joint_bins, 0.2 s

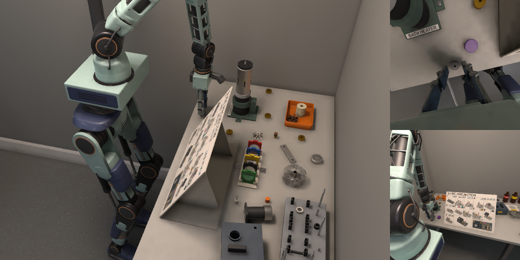R joints -20 39 11 132 -37 11 62, 324 173 41, 0 1 -100, 5 -100 -1, 42. Torso joints 427. Base. Camera 697 -1123 1109, -22 71 -66, 95 30 0

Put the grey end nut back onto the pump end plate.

121 134 121 127 126 122 131 77 128 128 128 128
